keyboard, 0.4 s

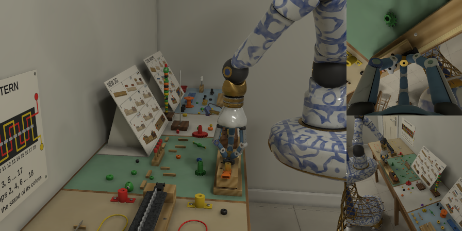R 168 420 1059, -3 100 2, 95 2 30, 12, tips 0 -15 146, 12 6 145, -12 5 145. Base. Camera 503, 0 27 96, 100 1 0

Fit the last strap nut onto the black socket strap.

> r12 s1 q16 l1 z4 thumb 0 -12 5 index 11 6 6 middle -12 7 6
